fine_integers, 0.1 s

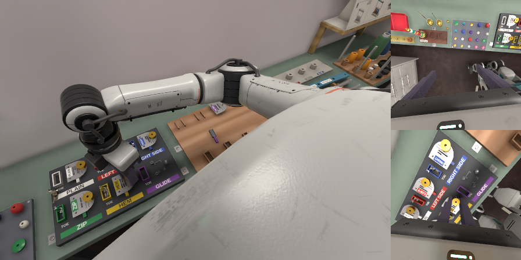R 404 -60 32, 0 0 -100, -97 -23 0, 23. L 357 421 304, 0 0 -100, 0 -100 0, 128. Base. Head -42 52. Camera 126 -50 510, 46 -41 -79, -67 -74 0
40412,-6014,3246,-24625,19468,67,2342,35718,42074,30403,31409,34,16,12800,0,0,0,-7350,9094

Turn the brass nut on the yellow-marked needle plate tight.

40405,-6019,3252,-22486,21896,64,1867,35709,42068,30408,31411,34,18,12800,-3,-1,2,-7350,9094
